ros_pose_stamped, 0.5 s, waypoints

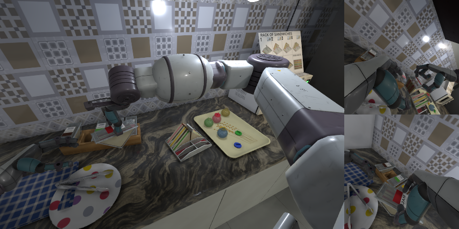R 667 -98 224, 1 8 -100, 100 7 1, 25, tips 25 27 134, 25 89 136, 9 55 82. L 647 67 208, -20 -96 -20, -98 21 0, 82, tips 21 -7 153, 30 -109 155, 5 -109 155. Base. Head -34 35. Camera 175 -49 597, 68 -46 -57, -56 -83 0
right_pose: {position: {x: 0.6671, y: -0.0984, z: 0.2242}, orientation: {x: -0.680, y: -0.732, z: -0.032, w: 0.024}}
right_gripper: {position: 0.0251}
right_thumb: {thumb_x: 0.0246, thumb_y: 0.0266, thumb_z: 0.1343}
right_index: {index_x: 0.0254, index_y: 0.0891, index_z: 0.1360}
right_middle: {middle_x: 0.0091, middle_y: 0.0552, middle_z: 0.0823}
left_pose: {position: {x: 0.6472, y: 0.0667, z: 0.2084}, orientation: {x: 0.489, y: -0.602, z: 0.398, w: 0.490}}
left_gripper: {position: 0.0824}
left_thumb: {thumb_x: 0.0215, thumb_y: -0.0066, thumb_z: 0.1535}
left_index: {index_x: 0.0301, index_y: -0.1094, index_z: 0.1548}
left_middle: {middle_x: 0.0054, middle_y: -0.1093, middle_z: 0.1548}
base: {forward: 0.0000, left: 0.0000, turn_left: 0.000}
head: {pan: -0.598, tilt: 0.607}

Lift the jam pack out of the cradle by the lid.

right_pose: {position: {x: 0.6178, y: -0.1024, z: 0.2119}, orientation: {x: -0.764, y: -0.644, z: -0.033, w: 0.024}}
right_gripper: {position: 0.0104}
right_thumb: {thumb_x: 0.0256, thumb_y: 0.0466, thumb_z: 0.1273}
right_index: {index_x: 0.0284, index_y: 0.0702, index_z: 0.1280}
right_middle: {middle_x: 0.0091, middle_y: 0.0556, middle_z: 0.0808}
left_pose: {position: {x: 0.6363, y: 0.0122, z: 0.1765}, orientation: {x: 0.457, y: -0.562, z: 0.433, w: 0.536}}
left_gripper: {position: 0.0826}
left_thumb: {thumb_x: 0.0215, thumb_y: -0.0067, thumb_z: 0.1535}
left_index: {index_x: 0.0300, index_y: -0.1099, index_z: 0.1548}
left_middle: {middle_x: 0.0054, middle_y: -0.1099, middle_z: 0.1548}
base: {forward: -0.0001, left: 0.0000, turn_left: 0.000}
